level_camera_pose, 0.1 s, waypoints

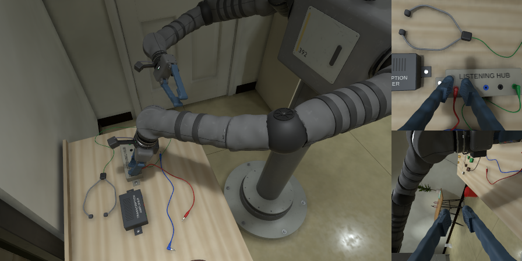R -51 578 599, 41 24 -88, -47 88 2, 22. L -209 737 430, -38 92 -4, -16 -2 99, 13. Camera 784, 0 78 63, 100 0 0
R487644400541524412453588502022 L448684358462592496484498599013

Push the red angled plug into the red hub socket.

R487644400540524412454589503022 L447682358461592497485497599013
